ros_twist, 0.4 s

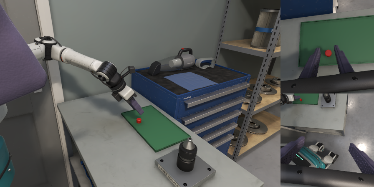R 338 -159 534, 16 40 -90, 42 -86 -30, 128. L 485 482 84, 50 28 -82, 49 -87 0, 39. Base. Camera 408 -280 533, 10 90 -43, 99 -9 4

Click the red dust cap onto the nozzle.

right_twist: {linear: {x: 0.000, y: 0.000, z: 0.000}, angular: {x: 0.00, y: 0.00, z: 0.00}}
right_gripper: {position: 0.128}
left_twist: {linear: {x: 0.006, y: 0.006, z: -0.036}, angular: {x: 0.00, y: 0.00, z: 0.00}}
left_gripper: {position: 0.039}
cmd_vel: {linear: {x: 0.000, y: 0.000}, angular: {z: 0.000}}
